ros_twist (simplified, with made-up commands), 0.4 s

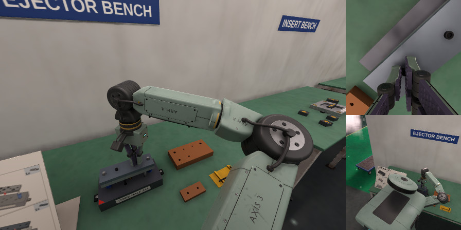R 597 9 124, 0 0 -100, 55 83 0, 4. Base. Camera 243 -24 496, 84 -24 -49, -27 -96 0

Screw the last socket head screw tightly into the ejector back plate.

twist: {linear: {x: -0.003, y: 0.002, z: 0.000}, angular: {x: 0.00, y: 0.01, z: -1.92}}
gripper: {position: 0.000}
cmd_vel: {linear: {x: 0.000, y: 0.000}, angular: {z: 0.000}}
